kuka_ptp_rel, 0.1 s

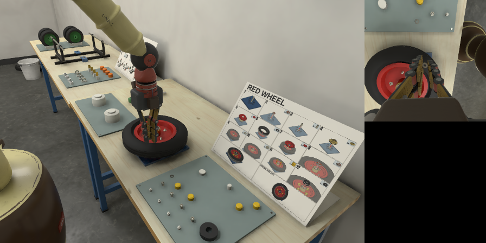R joints -18 12 17 112 -1 39 83, 499 147 116, 0 -1 -100, -90 -44 0, 11. Torso joints 231. Base. Camera 461 -579 612, 18 84 -52, 98 -19 3

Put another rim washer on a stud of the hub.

PTP_REL {A1 -2.38, A2 0.46, A3 -0.10, A4 -0.83, A5 -0.12, A6 0.46, A7 3.10}
GRIP(9.4)
